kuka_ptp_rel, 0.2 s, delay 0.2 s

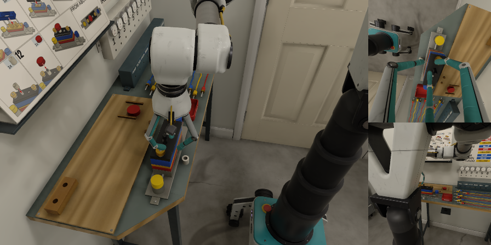R joints 72 6 -91 106 68 -99 117, 454 125 137, 9 -10 -99, 95 -29 12, 33, tips 0 -23 199, 20 11 199, -20 12 200. Torso joints 502. Base. Camera 317 540 663, 16 -68 -72, -98 -21 -3

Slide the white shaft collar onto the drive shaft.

PTP_REL {A1 1.41, A2 0.90, A3 -2.50, A4 2.28, A5 -0.41, A6 2.08, A7 -11.10}
GRIP(33.4)
SET_torso({t1 0.9})
